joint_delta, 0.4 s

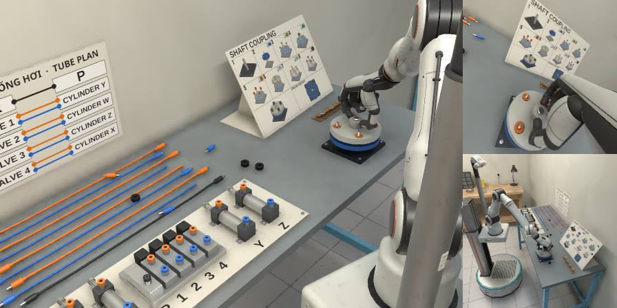R joints 41 25 102 39 37 -86, 602 -331 85, 1 2 -100, 100 -3 1, 22, tips 24 36 155, 24 97 156, 9 62 105, -14 57 94, -30 55 85. Torso joints 516. Base. Camera -376 625 880, 73 -39 -56, -50 -87 -4

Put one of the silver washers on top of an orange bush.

R468534401400507655487t501511497i501490497m500500495r500500496l501500496 B500500500
